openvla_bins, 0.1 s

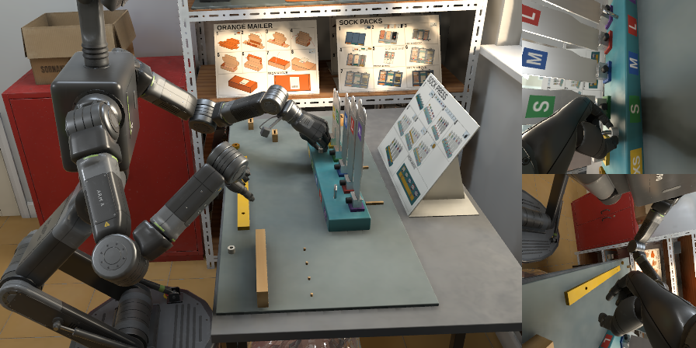R -39 51 1341, 51 55 66, -53 -40 75, 14, tips 15 27 124, 15 67 125, 6 43 74, -10 40 66, -21 39 59. L 192 -83 1670, 42 51 75, -73 -30 62, 5, tips 15 -33 124, 15 -61 125, 7 -44 66, -10 -41 59, -22 -40 54. Base. Camera 807, -4 -87 -48

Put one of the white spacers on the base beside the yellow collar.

128 128 128 128 128 128 35 128 128 128 128 128 128 128 128 128 128 128 128 128 128 128 128 128 128 128 128 128 0 128 128 128 128 128 128 128 128 128 128 128 128 128 128 128 128 128 128
